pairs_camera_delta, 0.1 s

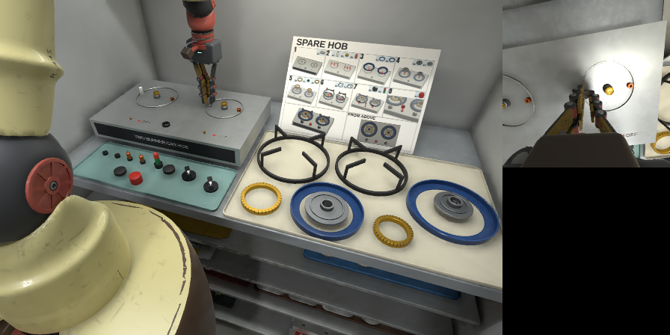R -136 -231 967, 0 76 65, 90 28 -33, 9. Base. Camera 1381, -1 -75 -66

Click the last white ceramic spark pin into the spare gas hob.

position x=+0 y=+10 z=+7 rotation rx=-0.1 ry=-0.1 rz=+0.0 grip=-9 | base forward=+0 left=+0 turn_left=+0.0
